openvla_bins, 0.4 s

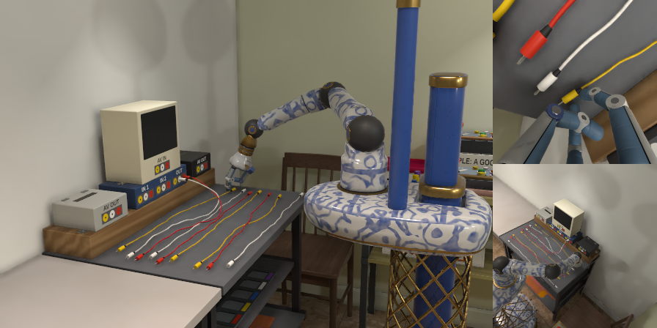R -58 93 2041, -35 90 26, -93 -36 -2, 26, tips 0 29 102, 15 8 146, -15 9 146. Base. Camera 608, -2 -97 -25

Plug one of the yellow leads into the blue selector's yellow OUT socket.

135 129 125 128 118 125 47 128 128 128 128 128 129 128 128 128 128 128 128
